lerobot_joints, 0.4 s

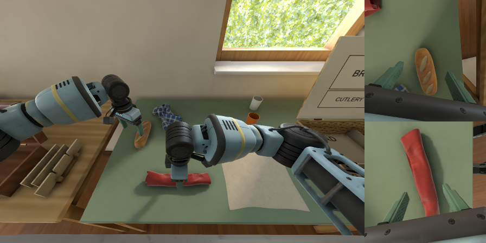R joints 97 13 -85 111 74 -96 6, 373 9 74, 0 0 -100, -100 1 0, 72. L joints 108 39 -84 89 84 -92 22, 556 226 117, 0 1 -100, 46 89 1, 90. Torso joints 421. Base. Head 0 45. Camera 188 0 532, 71 0 -70, 0 -100 0
{"right_j1.pos": 97.5, "right_j2.pos": 13.3, "right_j3.pos": -85.3, "right_j4.pos": 110.6, "right_j5.pos": 74.2, "right_j6.pos": -96.2, "right_j7.pos": 6.0, "right_grip.pos": 66, "left_j1.pos": 107.7, "left_j2.pos": 39.1, "left_j3.pos": -84.0, "left_j4.pos": 89.2, "left_j5.pos": 84.0, "left_j6.pos": -91.7, "left_j7.pos": 22.0, "left_grip.pos": 81, "t1.pos": 421.1, "forward.pos": 0.0, "left.pos": 0.0, "turn_left.pos": 0.0, "pan.pos": 0.1, "tilt.pos": 44.8}

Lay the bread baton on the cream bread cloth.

{"right_j1.pos": 96.6, "right_j2.pos": 12.4, "right_j3.pos": -86.5, "right_j4.pos": 109.0, "right_j5.pos": 72.9, "right_j6.pos": -95.6, "right_j7.pos": 5.1, "right_grip.pos": 66, "left_j1.pos": 106.3, "left_j2.pos": 34.9, "left_j3.pos": -83.8, "left_j4.pos": 80.7, "left_j5.pos": 82.3, "left_j6.pos": -90.1, "left_j7.pos": 29.0, "left_grip.pos": 81, "t1.pos": 421.1, "forward.pos": 0.0, "left.pos": 0.0, "turn_left.pos": 0.0, "pan.pos": 0.1, "tilt.pos": 44.9}
